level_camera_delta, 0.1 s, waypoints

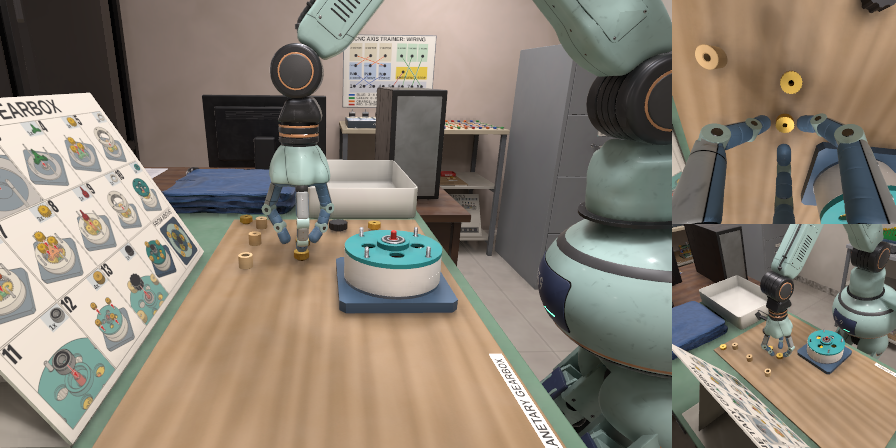R -55 241 665, 0 100 -1, 93 0 -36, 35, tips 0 -26 147, 22 13 146, -22 13 146. Base. Camera 288, 0 31 95, 100 -1 0

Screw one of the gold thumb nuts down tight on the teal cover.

R501511501500501499501t500500500i500500500m500500500 B500500500
